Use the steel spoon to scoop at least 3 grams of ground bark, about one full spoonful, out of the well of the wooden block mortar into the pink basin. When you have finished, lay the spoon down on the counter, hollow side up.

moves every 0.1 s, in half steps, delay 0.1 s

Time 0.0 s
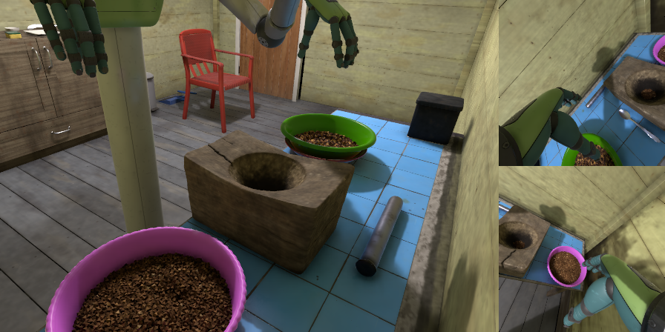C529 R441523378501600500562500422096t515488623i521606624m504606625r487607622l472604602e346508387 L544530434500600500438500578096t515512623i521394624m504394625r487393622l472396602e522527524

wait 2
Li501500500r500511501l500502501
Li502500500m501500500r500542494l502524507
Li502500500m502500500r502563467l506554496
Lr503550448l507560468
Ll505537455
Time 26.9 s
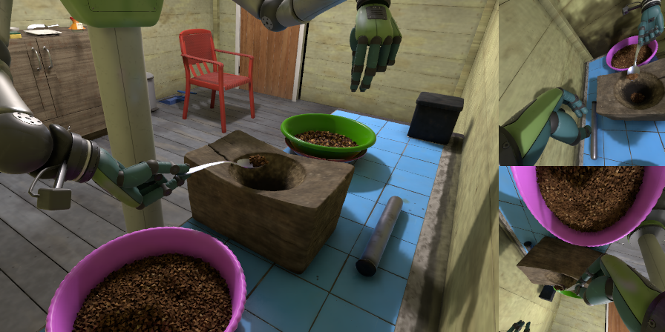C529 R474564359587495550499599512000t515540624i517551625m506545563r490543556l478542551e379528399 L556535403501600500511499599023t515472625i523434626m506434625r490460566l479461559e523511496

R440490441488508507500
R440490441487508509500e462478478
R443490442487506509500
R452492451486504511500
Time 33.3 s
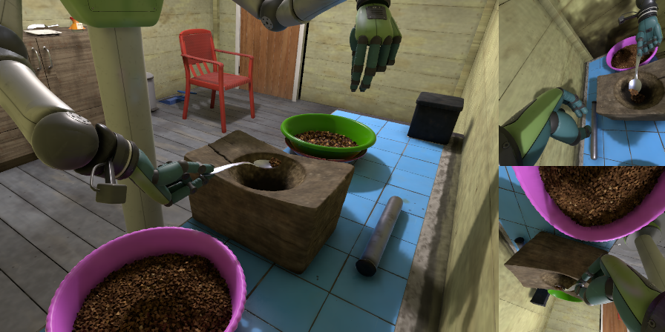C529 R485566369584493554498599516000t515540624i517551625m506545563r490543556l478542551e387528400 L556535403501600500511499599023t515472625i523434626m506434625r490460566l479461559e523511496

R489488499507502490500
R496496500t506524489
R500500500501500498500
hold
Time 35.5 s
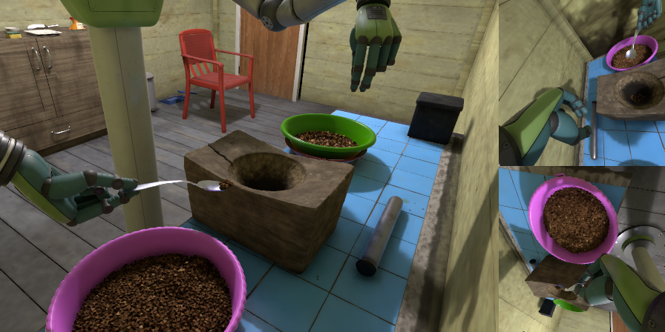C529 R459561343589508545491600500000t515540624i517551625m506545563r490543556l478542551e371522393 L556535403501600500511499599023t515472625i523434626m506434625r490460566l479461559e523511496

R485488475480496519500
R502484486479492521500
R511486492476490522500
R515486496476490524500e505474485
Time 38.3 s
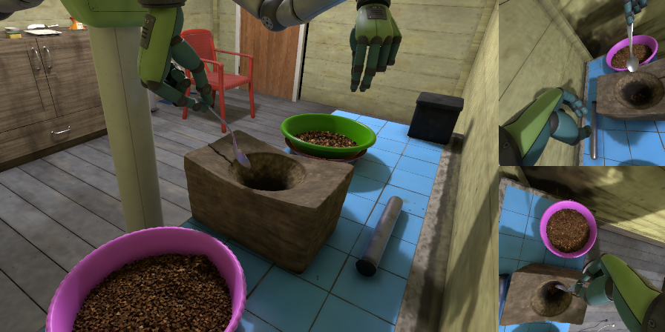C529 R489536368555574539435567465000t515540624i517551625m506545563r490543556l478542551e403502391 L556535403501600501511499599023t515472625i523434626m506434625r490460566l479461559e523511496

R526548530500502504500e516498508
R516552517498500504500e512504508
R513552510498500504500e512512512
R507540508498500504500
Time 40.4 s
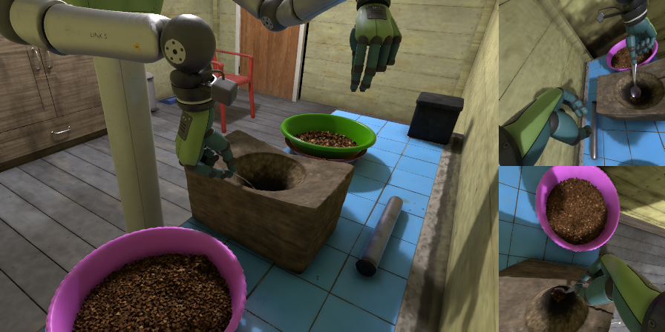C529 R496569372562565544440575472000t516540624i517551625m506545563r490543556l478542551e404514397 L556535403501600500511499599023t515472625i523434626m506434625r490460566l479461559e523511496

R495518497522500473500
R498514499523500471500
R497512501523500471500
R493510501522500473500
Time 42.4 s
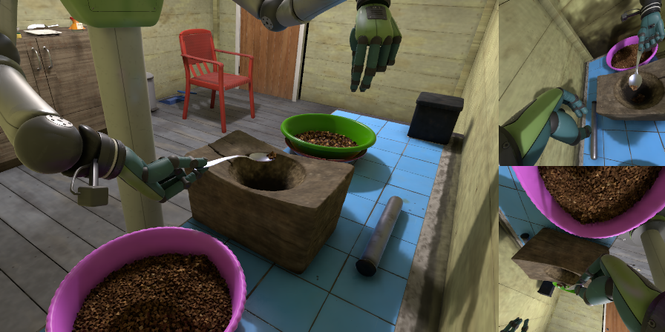C529 R484564369584489553502598518000t516540624i517551625m506545563r490543556l478542551e385529401 L556535403501600501511499599023t515472625i523434626m506434625r490460566l479461559e523511496

R493498492499502502500
R484496483496502503500
R468496469494504504500
R454494456493506506500
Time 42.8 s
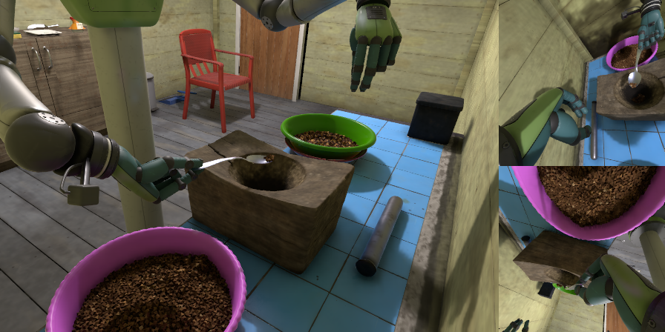C529 R481564365585492551500599515000t516540624i517551625m506545563r490543556l478542551e382528399 L556535403501600501511499599023t515472625i523434626m506434625r490460566l479461559e523511496

R443492447490506506500
R439492442489506508500
R440492441489508508500
R440490441488508507500
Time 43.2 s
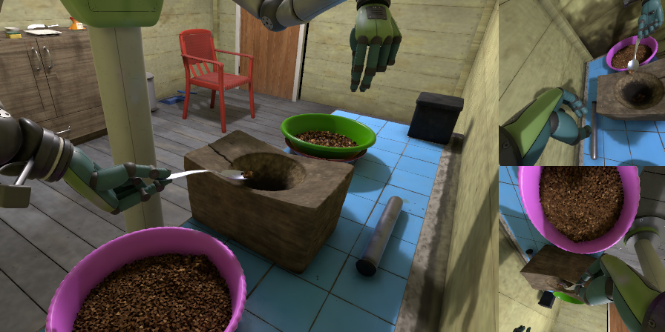C529 R468563352588501547495600508000t516540624i517551625m506545563r490543556l478542551e374525396 L556535403500600500511499599023t515472625i523434626m506434625r490460566l479461559e523511496

R444490445487506509500
R452490451486504511500
R470490461482500514500
R484488473481496517500
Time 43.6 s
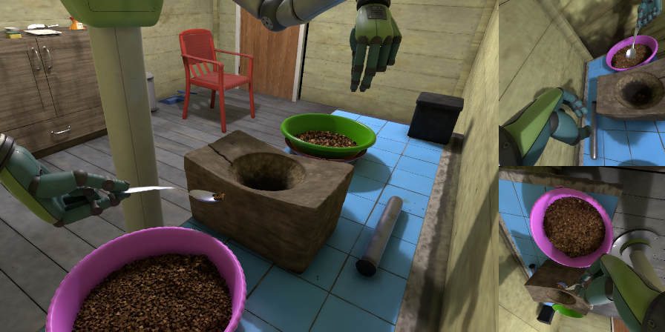C529 R458561342589514544486599496000t516540624i517551625m506545563r490543556l478542551e369521392 L556535403501600501511499599023t515472625i523434626m506434625r490460566l479461559e523511496

R501484485479492521500
R510486494476490524500
R515486496476490524500e506474483
R515486496476490524500
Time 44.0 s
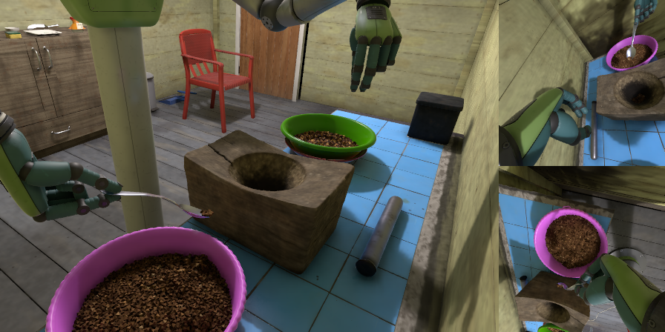C529 R459559339582536545471593478000t516540624i517551625m506545563r490543556l478542551e370516389 L556535403501600501511499599023t515472625i523434626m506434625r490460566l479461559e523511496

R513484495476490524500
R514486498476490524500
R514486498476490524500
R517486497477490525500
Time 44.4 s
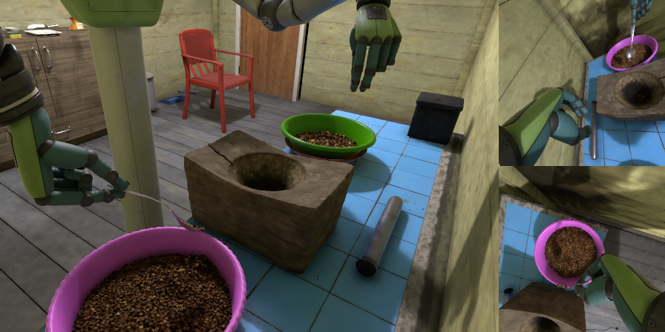C529 R461557339570558542457580458000t516540624i517551625m506545563r490543556l478542551e374511386 L556535403501600501511499599023t515472625i523434626m506434625r490460566l479461559e523511496

R517486497477488525500
R516486499476488522500
R512486497476490522500
R512488499480492519500
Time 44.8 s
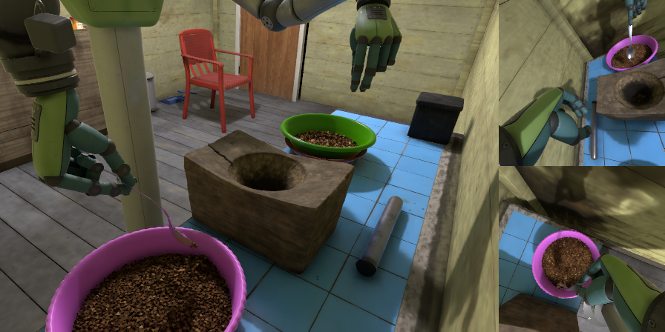C529 R464554338554577535449563441000t516540624i517551625m506545563r490543556l478542551e380506385 L556535403501600501511499599023t515472625i523434626m506434625r490460566l479461559e523511496

R509492500487494514500
R504494500492498507500
R507488503498502504500
R512476512504504500500
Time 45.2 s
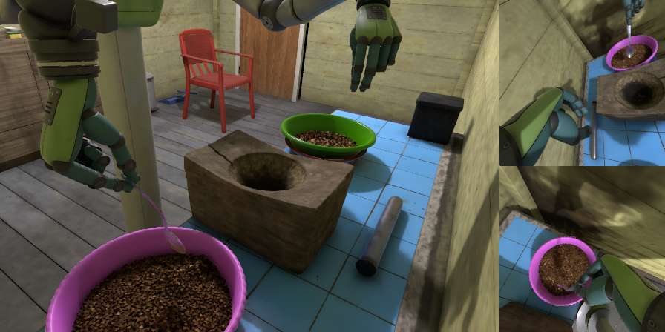C529 R465552338548583530446555436000t516540624i517551625m506545563r490543556l478542551e383504385 L556535403501600501511499599023t515472625i523434626m506434625r490460566l479461559e523511496

R518456522510508498500
R523438531514514498500
R529428538517516497500e520474494
R533432542517514497500
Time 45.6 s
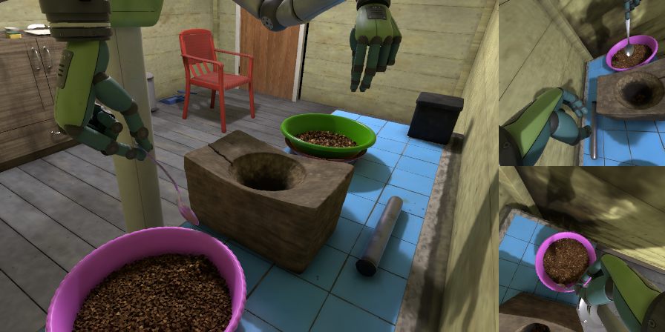C529 R470540344552579533441561447000t516540624i517551625m506545563r490543556l478542551e387500384 L556535403501600501511499599023t515472625i523434626m506434625r490460566l479461559e523511496

R541448550514514498500
R547472560513512500500
R553494567512510503500
R557510571509508504500
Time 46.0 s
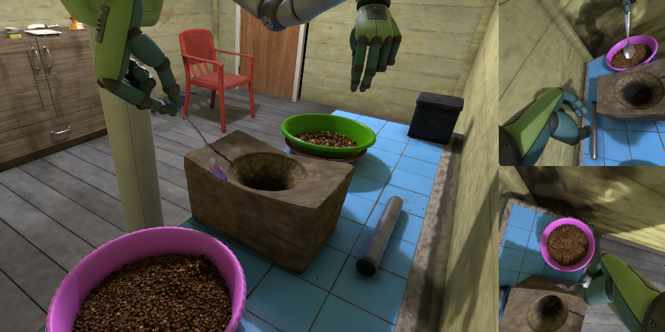C529 R481532357555575536437566459000t516540624i517551625m506545563r490543556l478542551e395499386 L556535403501600501511499599023t515472625i523434626m506434625r490460566l479461559e523511496

R556522568508506506500
R549528561506504505500
R540538547502504505500e532504517
R528548531500502504500e518496509
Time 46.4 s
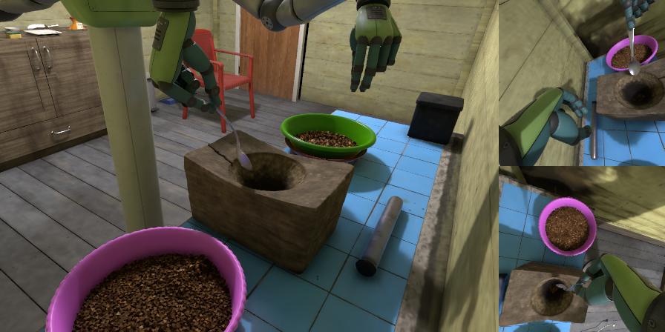C529 R491539371553576537432565465000t516540624i517551625m506545563r490543556l478542551e404501391 L556535403501600501511499599023t515472625i523434626m506434625r490460566l479461559e523511496

R518552517498500504500e514502509
R513550510498500504500
R508540506498500504500
R504524502
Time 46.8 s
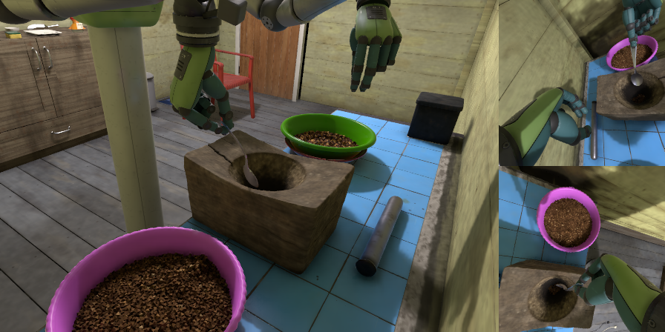C529 R494549373551578536430562464000t516540624i517551625m506545563r490543556l478542551e407503393 L556535403501600501511499599023t515472625i523434626m506434625r490460566l479461559e523511496

R502512501
hold
hold
R499514506497500501500
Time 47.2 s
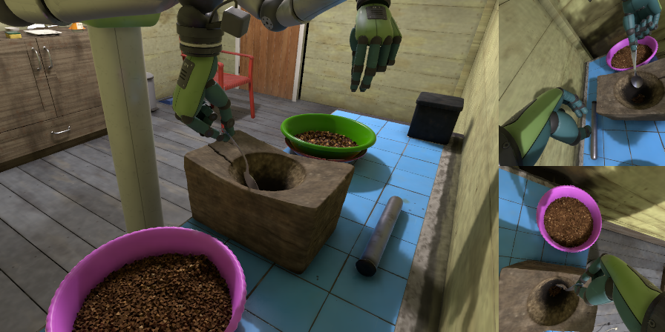C529 R495551374551578536430562464000t516540624i517551625m506545563r490543556l478542551e408503394 L556535403501600501511499599023t515472625i523434626m506434625r490460566l479461559e523511496

R501528512496502503500
R504540515494502504500
R504544515
R501544512502500496500
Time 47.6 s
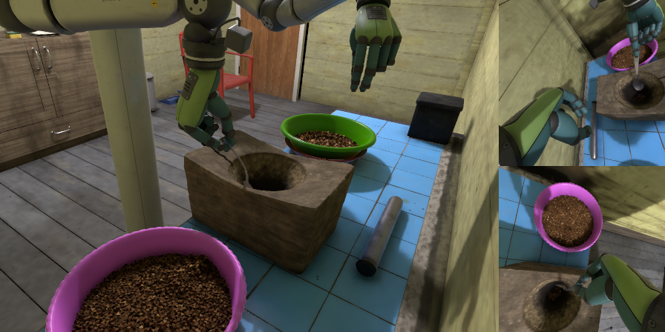C529 R495559376550580533429559462000t516540624i517551625m506545563r490543556l478542551e408507396 L556535403501600501511499599023t515472625i523434626m506434625r490460566l479461559e523511496

R499540502507500490500
R492538494513500482500
R485536489518500475500
R482536487523500471500
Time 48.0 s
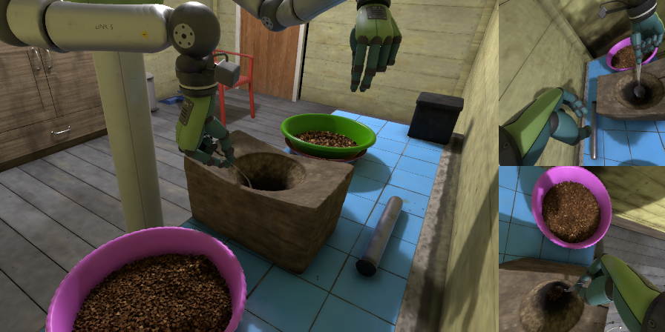C529 R494567376559570540437571468000t516540624i517551625m506545563r490543556l478542551e402514396 L556535403501600500511499599023t515472625i523434626m506434625r490460566l479461559e523511496

R486532491523500471500
R493524497522500473500e467524500
R495518497523500471500
R497512496523500471500
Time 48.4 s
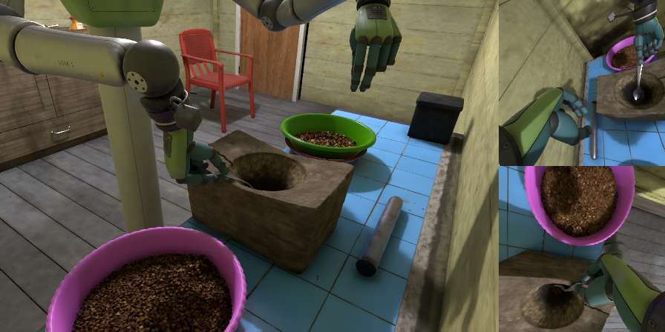C529 R492572375572548550454587482000t516540624i517551625m506545563r490543556l478542551e394520397 L556535403501600500511499599023t515472625i523434626m506434625r490460566l479461559e523511496

R494510495522500473500
R492510494522500473500
R488506492521502470500
R485500489521504470500
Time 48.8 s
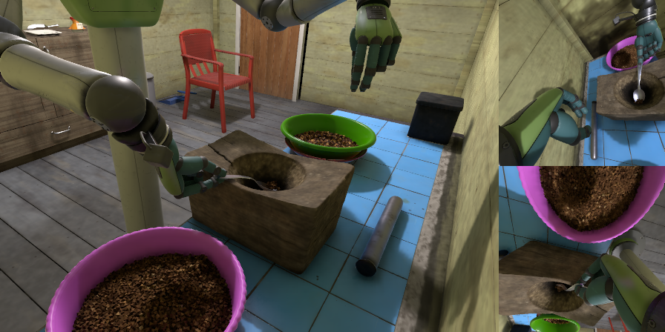C529 R491572374580523556474597498000t516540624i517551625m506545563r490543556l478542551e391524399 L556535403501600500511499599023t515472625i523434626m506434625r490460566l479461559e523511496

R480494486523504471500
R478482485522504473500
R476474486520506472500
R477474487516506476500
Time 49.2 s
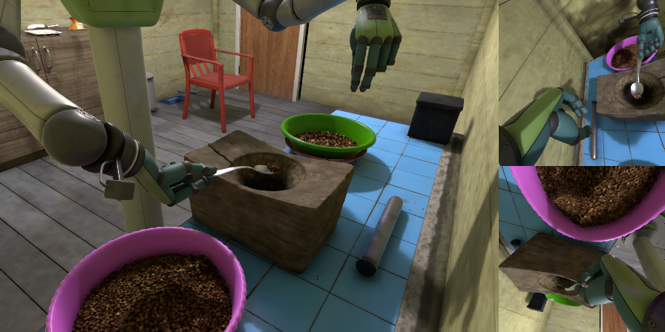C529 R486568370584496554496599514000t516540624i517551625m506545563r490543556l478542551e387528401 L556535403501600500511499599023t515472625i523434626m506434625r490460566l479461559e523511496

R483480490513506482500
R492486494508502488500
hold
hold
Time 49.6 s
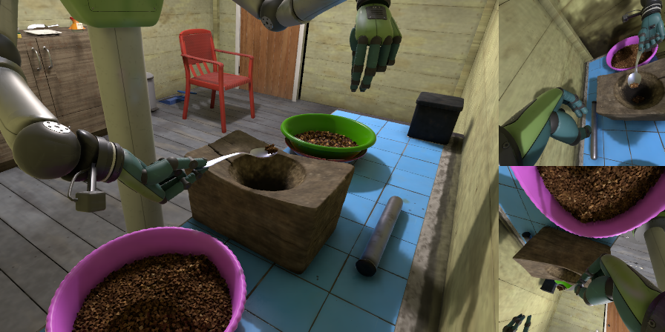C529 R484564369584485552505598520000t516540624i517551625m506545563r490543556l478542551e385529401 L556535403501600501511499599023t515472625i523434626m506434625r490460566l479461559e523511496

hold
hold
hold
hold
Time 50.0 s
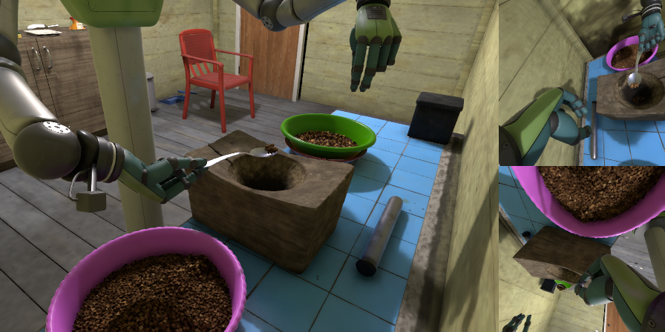C529 R484564369584485552505598520000t516540624i517551625m506545563r490543556l478542551e385529401 L556535403501600501511499599023t515472625i523434626m506434625r490460566l479461559e523511496

hold
hold
R492500494499502502500
R483498485496502503500
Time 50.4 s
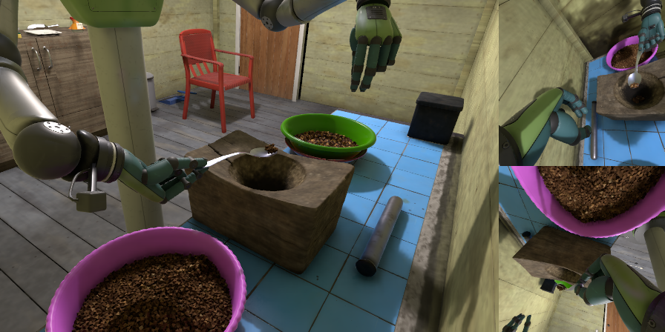C529 R483564368585486551504598520000t516540624i517551625m506545563r490543556l478542551e384529401 L556535403501600501511499599023t515472625i523434626m506434625r490460566l479461559e523511496

R468496469494504504500
R455494455491506505500
R445492448490506506500
R441490443489506508500
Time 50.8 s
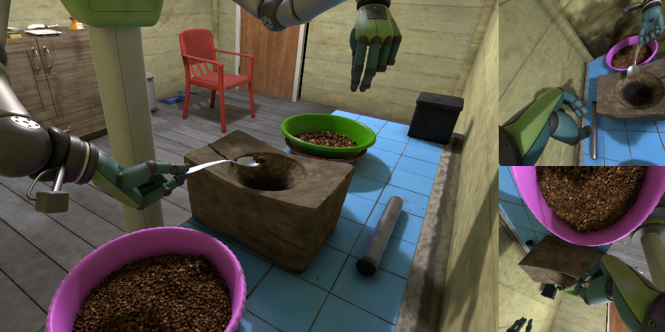C529 R474564359587492549501599513000t516540624i517551625m506545563r490543556l478542551e378528398 L556535403501600500511499599023t515472625i523434626m506434625r490460566l479461559e523511496

R440490441489508508500e460478477
R440492441488508507500
R444492445487506509500
R453488449486504511500
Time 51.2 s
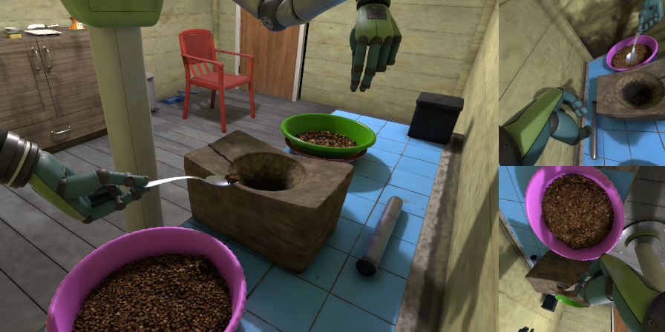C529 R462562346590502544495600504000t516540624i517551625m506545563r490543556l478542551e370523394 L556535403501600500511499599023t515472625i523434626m506434625r490460566l479461559e523511496

R468488460482500514500
R483488474481496517500
R501486485478492523500
R511484492476490524500
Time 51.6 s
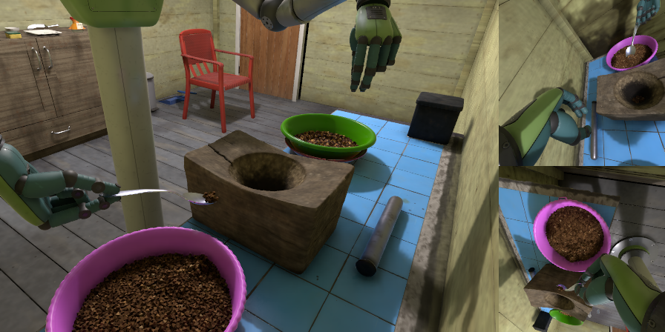C529 R457560340587521545482598489000t516540624i517551625m506545563r490543556l478542551e369518390 L556535403501600501511499599023t515472625i523434626m506434625r490460566l479461559e523511496

R515484496476490524500
R515486496476490524500
R515486496476490524500
R515486496476490524500
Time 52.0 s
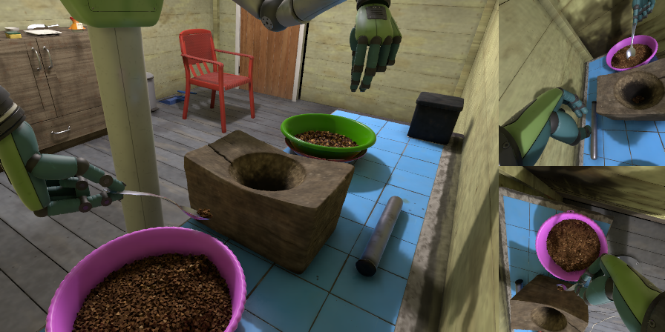C529 R460558339577545545466589469000t516540624i517551625m506545563r490543556l478542551e371513387 L556535403501600501511499599023t515472625i523434626m506434625r490460566l479461559e523511496

R514486498477490525500
R514486498477488525500
R515486496476488524500
R515486496476490524500
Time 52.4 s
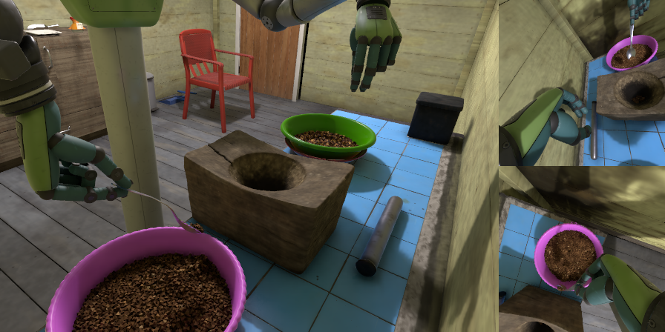C529 R463556338563566541455574451000t516540624i517551625m506545563r490543556l478542551e377508385 L556535403501600501511499599023t515472625i523434626m506434625r490460566l479461559e523511496

R514486498479492521500
R512488499481492517500
R509492500485494513500
R506496501491496509500
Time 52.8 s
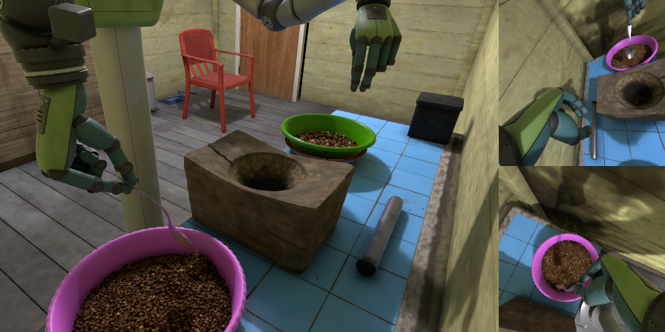C529 R465554338551579533449559438000t516540624i517551625m506545563r490543556l478542551e381505385 L556535403501600501511499599023t515472625i523434626m506434625r490460566l479461559e523511496

R504490502499498502500
R502480505507502494500e492492494
R503466512516504485500e483492494
R504454520521506479500
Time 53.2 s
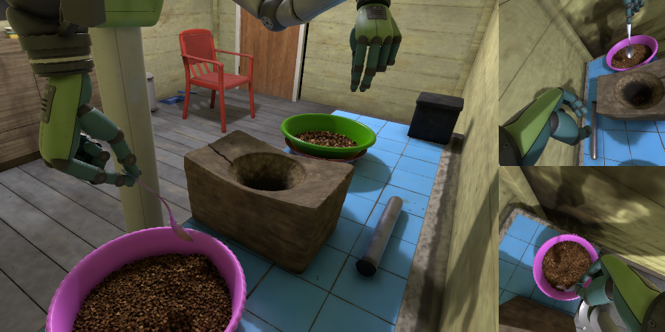C529 R466549339555576536450564441000t516540624i517551625m506545563r490543556l478542551e380504384 L556535403501600501511499599023t515472625i523434626m506434625r490460566l479461559e523511496

R505446522523506475500 L494500504500496500500
R506444525525506474500 L486498511500492500500
R513456537527506475500 L475496519498486499500
R521474554528504478500 L464496525497480501500
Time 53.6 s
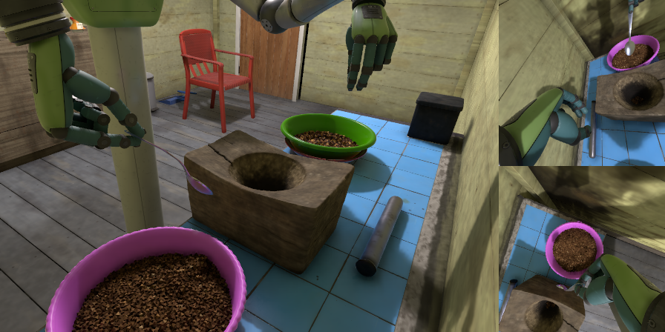C529 R468537346569557545461582457000t516540624i517551625m506545563r490543556l478542551e376505384 L553535405501600500505500600023t515472625i523434626m506434625r490460566l479461559e523515500

R528498571528500478500 L453494533497474501500
R535512585530498479500 L446492539498468499500
R541520592532498480500 L445492541498468499500
R542524595532496480500e500550529 L445494538496468500500
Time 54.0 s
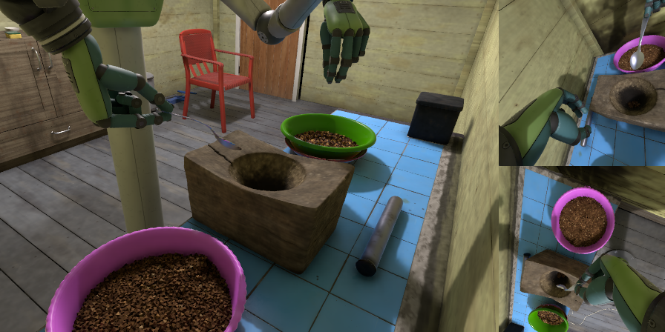C529 R476538364576534556475594477000t516540624i517551625m506545563r490543556l478542551e375515389 L542533413502600498483502598023t515472625i523434626m506434625r490460566l479461559e521524510

R541526597530496479500e498550532 L445494541496466500500
R539524596529496481500 L444492540497468501500
R542526599531496481500 L442492539497468501500
R541526597532498480500 L445494538497468501500
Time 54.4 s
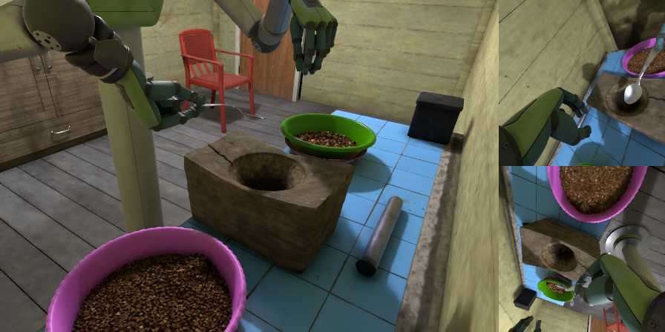C529 R484542385577509563490599498000t516540624i517551625m506545563r490543556l478542551e376526396 L530532421503600495459506591023t515472625i523434626m506434625r490460566l479461559e517531517

R543526597530498479500 L444494540497466501500
R541524597529498481500 L444494540500468500500
R540518589526498483500 L451500534500472500500
R537512581519498487500 L461508526500478500500
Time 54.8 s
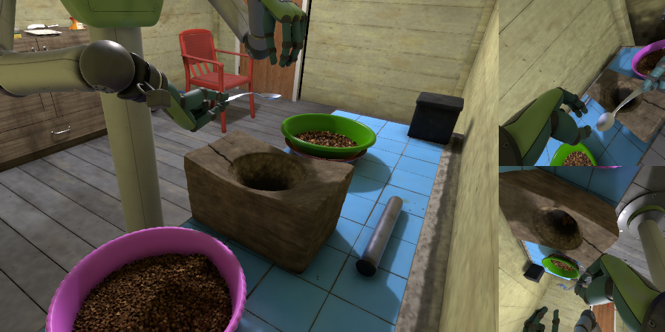C529 R493546406576484563504598520000t516540624i517551625m506545563r490543556l478542551e379538408 L518531429505600494438508578023t515472625i523434626m506434625r490460566l479461559e511536518

R533502566511498492500 L474514519500484500500
R529496551506498496500t505525488i504479489 L483516512500490500500
R519494531 L493516506
R510496520 L498514499
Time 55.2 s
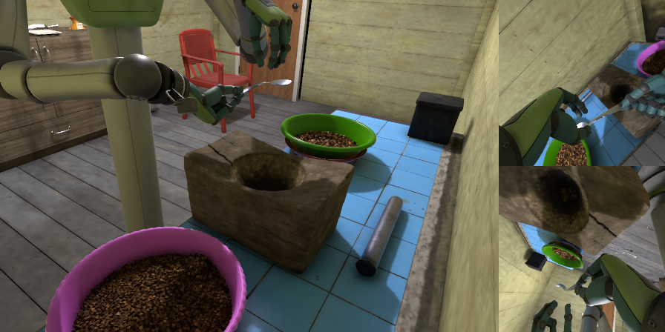C529 R499545418574477563507596526000t515540624i517551625m506545563r490543556l478542551e383541414 L514534432505600494432508573023t515472625i523434626m506434625r490460566l479461559e508539520

R505496509
L500502500
R500500500
hold
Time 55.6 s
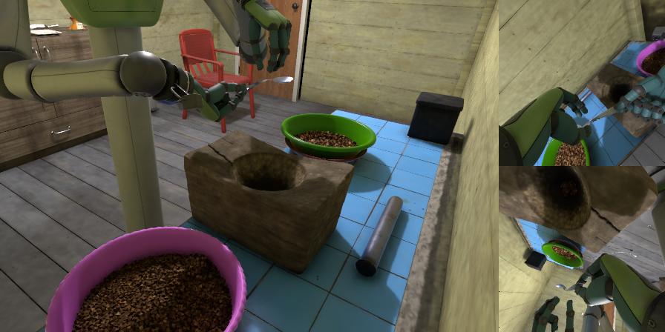C529 R500545419574477563507596526000t515541623i517552625m506545563r490543556l478542551e383541414 L514535432505600494432508573023t515472625i523434626m506434625r490460566l479461559e508539520

hold
L500504500
R500500500497498501500 L500510500
R498498499496498503500 L500518500
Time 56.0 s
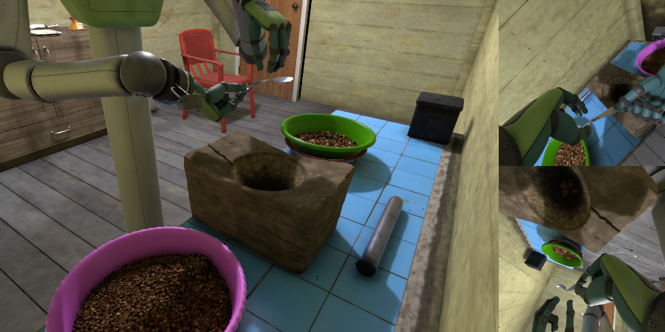C529 R500545419574478564507597525000t515541623i517552625m506545563r490543556l478542551e383541414 L514536432505600494432508573023t515472625i523434626m506434625r490460566l479461559e508540521

R499498497496498503500 L500522500
L500524500
L500524500
L500518500
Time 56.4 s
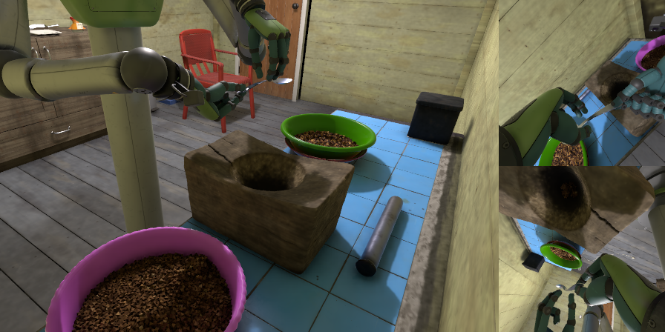C529 R500545419574480565505597524000t515541623i517552625m506545563r490543556l478542551e383540413 L514541432505600494432508573023t515472625i523434626m506434625r490460566l479461559e506541524

L500510500
hold
L500502500
hold
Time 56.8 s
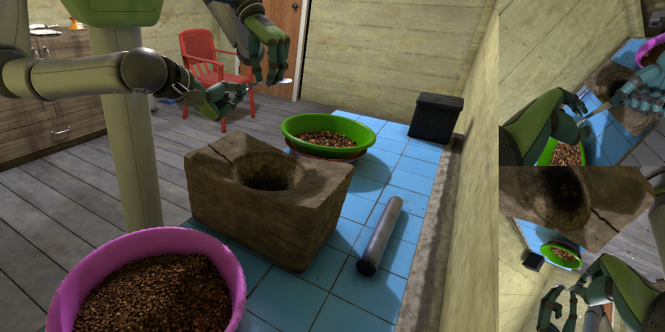C529 R500545419574480565505597524000t515541623i517552625m506545563r490543556l478542551e383540413 L514542432505600494432508573023t515472625i523434626m506434625r490460566l479461559e506542525

hold
Lt500497500i500504500m500502500
Lt500494500i500506500m500505500
Li500506500
Lt500495500i500506500m500505500
Lt500495500i500506500m500505500
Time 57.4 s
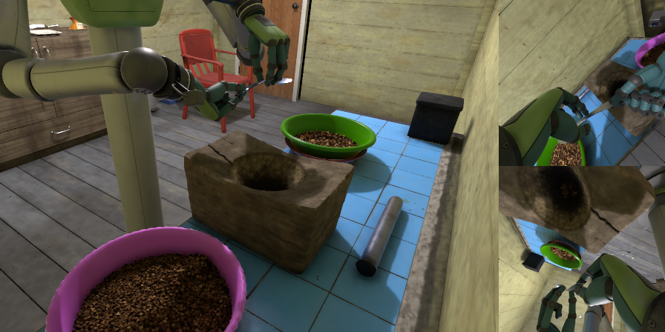C529 R500545419574480565505597524000t515541623i517552625m506545563r490543556l478542551e383540413 L514542432505600494432508573013t515467625i523440626m506439625r490460566l479461559e506542525

Lt500495500i500507500m500505500
Lt500495500m500505500
Rt505524489i505477489 Lt500500499i500502499m500505500
Lt500500499m500505500
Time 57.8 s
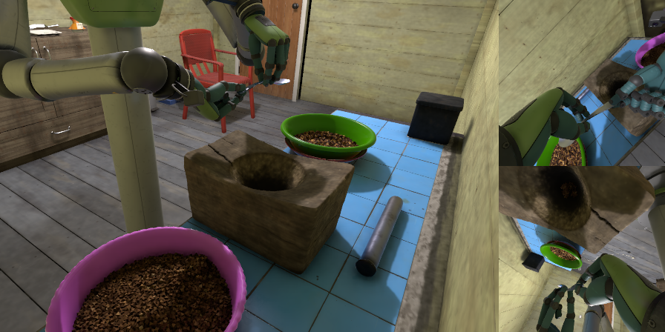C529 R500545419574480565505597524000t515541623i517552625m506545563r490543556l478542551e383540413 L514542432505600494432508573005t515464625i524444627m506445625r490460566l479461559e506542525

Lt500492498i499507498m500501499
Lt501487497i499508498m500501498r500499498l500499499
Lt501483495i498509497m499503497r500500497l501500497
Li498510497m499505498l501500497
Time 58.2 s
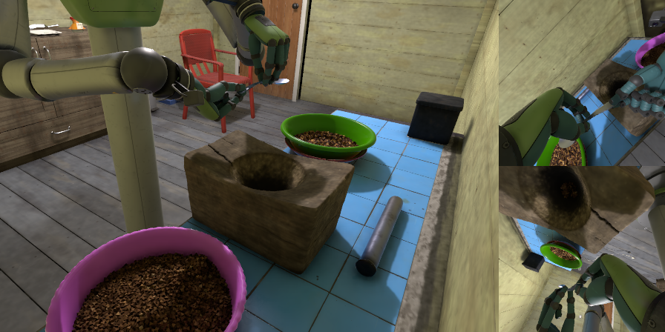C529 R500545419574480565505597524000t515541623i517552625m506545563r490543556l478542551e383540413 L514542432505600494432508573003t515463625i525444627m507446625r490460565l479461559e506542525

Lr500500497l501500497
Lm500505498r500500497
Li497511496l500500498
Lr500500497l500500498
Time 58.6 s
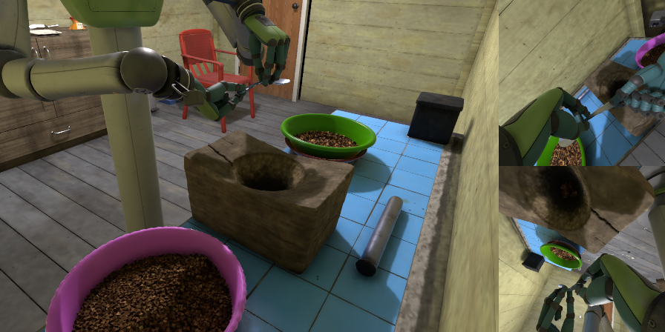C529 R500545419574480565505597524000t515541623i517552625m506545563r490543556l478542551e383540413 L514542432505600494432508573003t515463625i525445627m506446625r491460560l479461554e506542525

Lt501489497i497508497m500503498
Lt500496499i499503499m500501499r500500501l501500500
Lt500501500i500499500m500499500l500500502
Li501498500m500499500
Lt500501500i500498500m500498500l500500501
Lt500502500i500498500m500497500
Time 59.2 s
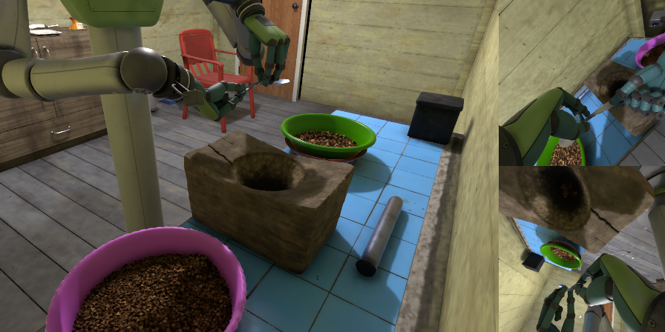C529 R500545419574480565505597524000t515541623i517552625m506545563r490543556l478542551e383540413 L514542432505600494432508573006t515465625i526443627m507445625r491460561l479461555e506542525

Lt500505499i500494499m500494500r500500501
Lt500503499i499495499m500496500r500500502l500500502
Lt500501499i499498499l500500503
Lt500499500r499500502
